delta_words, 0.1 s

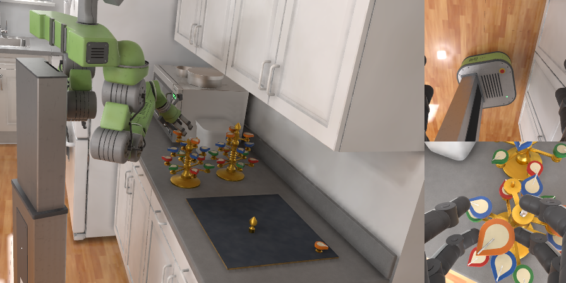R -43 655 1890, 51 70 49, 70 0 -72, 46, tips 18 -31 147, 18 31 147, -18 25 147, -18 -23 146. L -568 767 2067, 0 100 0, 92 0 39, 126, tips 18 74 147, 18 -74 147, -18 -74 147, -18 74 147. Base. Camera 893, 4 35 94, 99 -13 0

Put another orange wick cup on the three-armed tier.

R down 9 tipaway 0 close 1m500483495r500516495 L up 1 B500500500
